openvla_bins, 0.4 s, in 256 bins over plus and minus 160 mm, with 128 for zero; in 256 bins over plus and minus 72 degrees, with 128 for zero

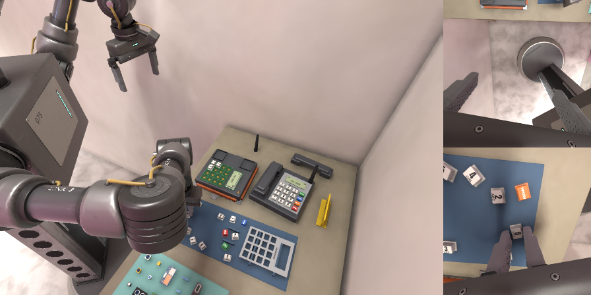R -117 215 809, 1 70 71, -99 -6 8, 19. L -244 -206 715, 1 70 71, -62 57 -55, 110. Base. Camera 754, -1 -70 -71

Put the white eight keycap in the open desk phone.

128 131 131 128 127 127 26 128 128 128 128 128 128 255 128 128 128
